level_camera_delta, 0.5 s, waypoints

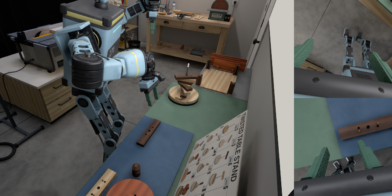R 47 534 749, 23 96 -13, -50 0 -87, 57. L 49 336 1300, 1 100 0, -13 0 -99, 110. Base. Camera 687, 2 57 82, 100 -3 0

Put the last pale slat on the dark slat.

R442525391500560500500 L500500500500500500500 B500500500
